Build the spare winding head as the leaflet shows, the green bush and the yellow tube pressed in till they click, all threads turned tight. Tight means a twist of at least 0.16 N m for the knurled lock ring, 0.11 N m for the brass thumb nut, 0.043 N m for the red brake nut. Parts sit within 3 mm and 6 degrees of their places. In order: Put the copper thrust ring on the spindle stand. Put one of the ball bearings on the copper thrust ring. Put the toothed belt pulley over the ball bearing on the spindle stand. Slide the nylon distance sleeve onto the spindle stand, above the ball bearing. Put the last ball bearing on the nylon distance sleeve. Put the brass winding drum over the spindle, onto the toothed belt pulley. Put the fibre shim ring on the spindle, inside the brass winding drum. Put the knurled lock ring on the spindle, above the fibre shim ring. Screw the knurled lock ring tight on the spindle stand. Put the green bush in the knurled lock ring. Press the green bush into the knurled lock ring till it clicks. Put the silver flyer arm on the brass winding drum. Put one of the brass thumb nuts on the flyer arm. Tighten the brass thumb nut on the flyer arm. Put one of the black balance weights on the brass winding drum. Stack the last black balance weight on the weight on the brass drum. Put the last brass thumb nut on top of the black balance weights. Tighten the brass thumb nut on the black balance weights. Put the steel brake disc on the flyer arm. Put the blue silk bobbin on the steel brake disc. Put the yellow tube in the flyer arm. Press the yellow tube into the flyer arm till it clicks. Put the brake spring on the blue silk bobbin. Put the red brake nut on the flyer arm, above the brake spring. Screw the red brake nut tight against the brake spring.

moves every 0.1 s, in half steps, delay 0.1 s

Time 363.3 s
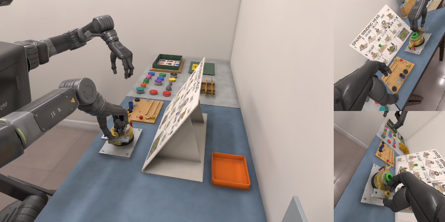C530 R458613408513599495546498589022t515528624i523565625m506565625r490541566l478539559e415566315 L451594496500600500419500558061t515491624i524415626m506415625r490460566l479460559e380573561

Rt500503500i500499500m500499500r500499500l501500500
Rt501508498i500496499m500496499r500500499l500500499
Rt499496501i501501501m500502501r500500501l500500501
Rt499495501r500500501l500500501
hold
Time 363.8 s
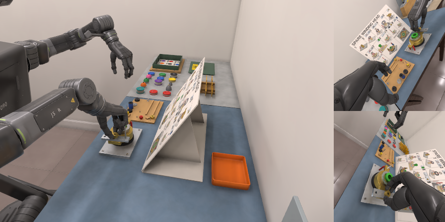C530 R458613408513599496546498589017t515532624i524563625m506563625r490540565l479539559e415566315 L451594496500600500419500558061t515491624i524415626m506415625r490460566l479460559e380573561

Rt500498500
Rt500502500i500498500m500499500
Rt500506500i500494500m500495500
Ri500493500
Rt500506500m500494500
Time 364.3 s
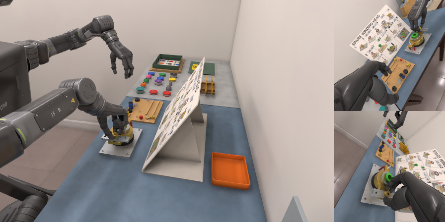C530 R458613408513599496545498589015t515532625i524561626m506562626r490540566l479539559e415566315 L451594496500600500419500558061t515491624i524415626m506415625r490460566l479460559e380573561

Rt501507498i499496498m500497498
Rt502518493i498491496m500493495r500500497l500500498
Rt503527488i497487494m499488493
Rt503527489i497487495r500500497l501500497
Ri497487495m500487494r500500497
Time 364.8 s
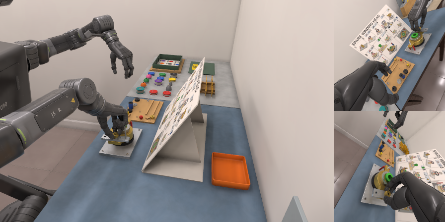C530 R458614408513599495545498589011t515534624i524559625m506561625r490540564l478539558e415566315 L451594496500600500419500558061t515491624i524415626m506415625r490460566l479460559e380573561

R500496498t502521492i498490496m500488495r500500497l501501498
Rt501517494i498492498m500490496r500500497l500501498
Rr500500497l500500498
Rl500500498
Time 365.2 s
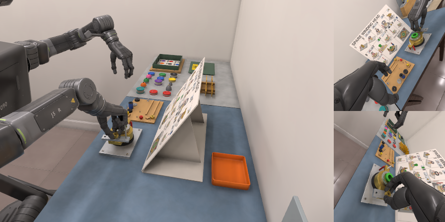C530 R458614408513599495545498589010t516535624i524558625m506561625r490540560l479540555e415566315 L451594496500600500419500558061t515491624i524415626m506415625r490460566l479460559e380573561

Ri498492497r500501498l500501498
R500498498500498500500
R500498498500490500500
R498498498500480500500r499501499l500501498
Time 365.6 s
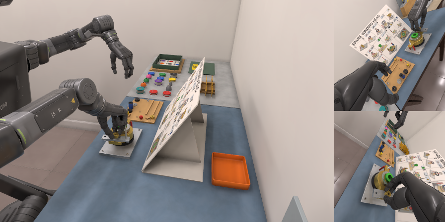C530 R458614408513599496544498590010t516535624i524558625m506561625r490541558l479541552e415566315 L451594496500600500418500558061t515491624i524415626m506415625r490460566l479460559e380573561

R497498496500470500500
R497498496500462500500
R498498498500458500500t499518494r500501499e502506502
R498498498500456500500
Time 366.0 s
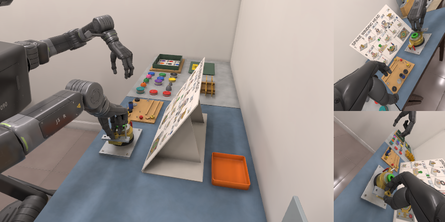C530 R458614408513599499523498597010t516535624i524559626m506560625r490542557l478542551e414568315 L451594496500600500419500558061t515491624i524415626m506415625r490460566l479460559e380573561

R498498498500456500500
R498498498500456500500t498519493i498489496
R496498499500456500500t498521491i498487495m500491496r500501500
R496498499502456500500t497524490i497486494m500490495
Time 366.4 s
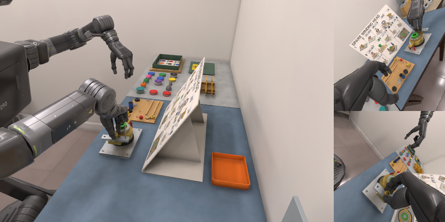C530 R459614408513599503493498600009t518535624i524560626m505559625r490543556l478542550e416570316 L451594496500600500419500558061t515491624i524415626m506415625r490460566l479460559e380573561

R498498498502454498500t497524489i497485494
R498498498500454498500
R498498498500456500500t496524490e521502527
R498496498500456500500
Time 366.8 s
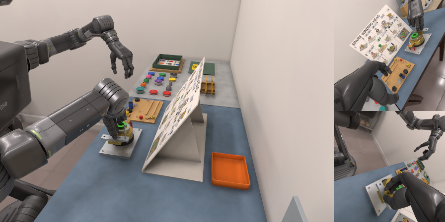C530 R459614408512599507462498592009t517535624i525559625m505559625r490543556l478542550e420574320 L451594496500600500419500558061t515491624i524415626m506415625r490460566l479460559e379573561

R498496498500458500500
R498498498500460500500
R500498498500466498500i497488496m500488495
R500496500500472498500
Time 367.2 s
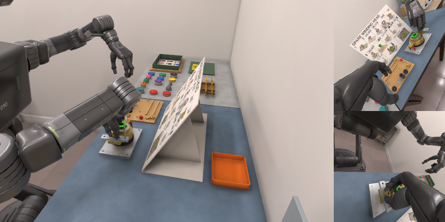C530 R458614408509599511437497578009t513535624i525557625m505560625r490543556l478542550e424575326 L451594496500600500418500558061t515491624i524415626m506415625r490460566l479460559e380573561

R500496500500484500500
Rt502522491i497490496m500489495
Rt503525490i496489495m500488494
Rt502517494i497492497m501491496r500500499
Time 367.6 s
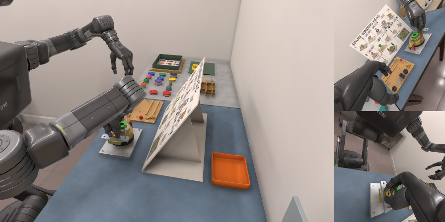C530 R458614408508599512429497571009t513535624i524557625m505560625r490543556l478542550e426575329 L451594496500600500419500558061t515491624i524415626m506415625r490460566l479460559e380573561

R498498498500500498500t502516494i498493497m500492496
Rt501508498i499496499m500496499
Rt500501500i500499500m499500500r500500501
Rt500499500i500501500m500501500
Ri500501500m500502500
Rt500499500i500502500m500502500
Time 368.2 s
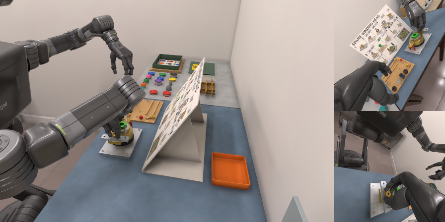C530 R458613408508599511429498571013t513532624i524559626m505562626r490543556l478542550e426575329 L451594496500600500418500558061t515491624i524415626m506415625r490460566l479460559e380573561

Rt500498500i500503500m500503500
Rt501494500i500508500m500505500r500498503l500500503
Rt501495500m501503500r500499503l500499503
Rt502497500i499504500r500497504l501498506
Ri499500500r500499506l500499503
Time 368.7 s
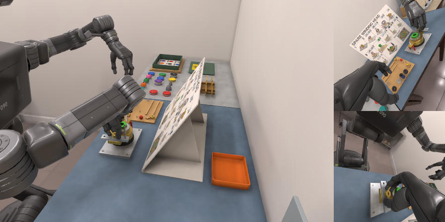C530 R459613408508599511429498571024t514528624i524566626m505567626r490542559l478542553e426575329 L451594496500600500419500558061t515491624i524415626m506415625r490460566l479460559e380573561

Rl501498503
Rl501499503
Rr500500502
Rl500500502
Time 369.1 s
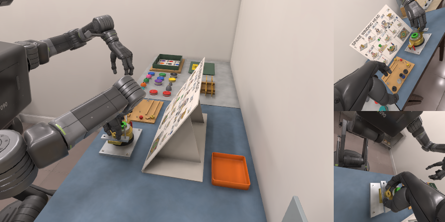C530 R459614408508599511429498571025t515527624i523566626m506567626r490540565l479539557e426575329 L451594496500600500419500558061t515491624i524415626m506415625r490460566l479460559e380573561

hold
R498496498500502500500
R498494498500512500500
R498492498500526500500
R498492498500538500500e483488473
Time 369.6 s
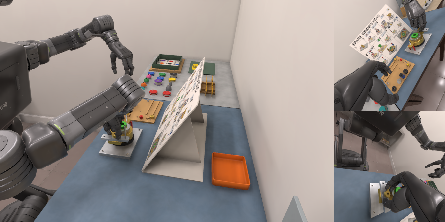C530 R459613408509599511434498575025t515527624i523566626m506567626r490540566l479539559e426575329 L451594496500600500419500558061t515491624i524415626m506415625r490460566l479460559e380573561

R498490498498546502500
R498488500497554505500
R498488500498558509500
R500490500498558511500
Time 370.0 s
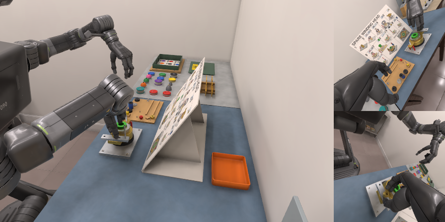C530 R458611408509599506463498593025t515527624i523566626m506567626r490540566l479539559e422572323 L451594496500600500419500558061t515491624i524415626m506415625r490460566l479460559e380573561

R500490500498558513500e484478481
R500490500498558513500e485474483
R502490500500554512500e487480486
R510492498501534508500e495490495
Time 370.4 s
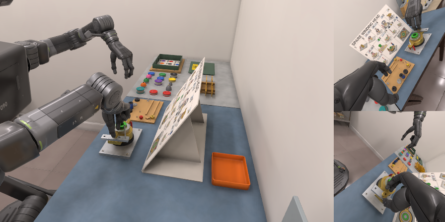C530 R459610408502600502503498600025t515527624i523566626m506567626r490540566l479539559e418568319 L451594496500600500418500558061t515491624i524415626m506415625r490460566l479460559e380573561

R518496497
R524498498500502500500
R524500496
R522498496
